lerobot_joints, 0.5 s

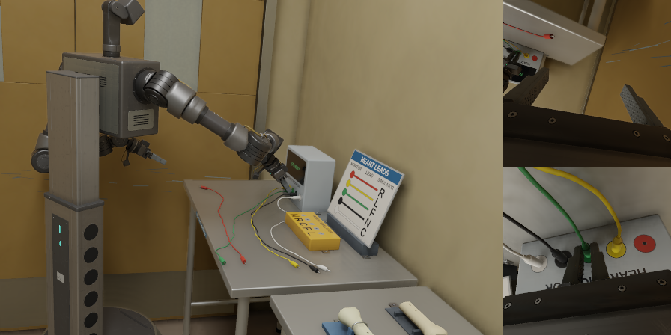R joints 43 47 -49 85 -57 -60 130, 613 -471 60, 48 -37 -79, 61 80 0, 12. L joints -24 7 -27 136 1 -50 -1, 367 71 110, 76 -44 -47, 45 89 -9, 110. Torso joints 846. Base. Camera -1124 -1532 688, 78 57 -26, 60 -79 9
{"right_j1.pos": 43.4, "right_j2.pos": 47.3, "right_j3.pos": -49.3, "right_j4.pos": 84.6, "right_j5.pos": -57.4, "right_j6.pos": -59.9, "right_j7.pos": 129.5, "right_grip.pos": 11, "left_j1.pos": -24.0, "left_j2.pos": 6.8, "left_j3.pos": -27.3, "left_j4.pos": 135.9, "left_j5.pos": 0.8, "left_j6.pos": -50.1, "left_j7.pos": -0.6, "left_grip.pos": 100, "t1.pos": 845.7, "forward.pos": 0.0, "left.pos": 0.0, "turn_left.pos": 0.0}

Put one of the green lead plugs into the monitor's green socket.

{"right_j1.pos": 43.1, "right_j2.pos": 47.1, "right_j3.pos": -48.2, "right_j4.pos": 84.8, "right_j5.pos": -58.1, "right_j6.pos": -60.7, "right_j7.pos": 129.8, "right_grip.pos": 0, "left_j1.pos": -23.9, "left_j2.pos": 6.7, "left_j3.pos": -27.3, "left_j4.pos": 135.8, "left_j5.pos": 0.8, "left_j6.pos": -50.1, "left_j7.pos": -0.6, "left_grip.pos": 100, "t1.pos": 845.6, "forward.pos": 0.5, "left.pos": 0.0, "turn_left.pos": 0.0}
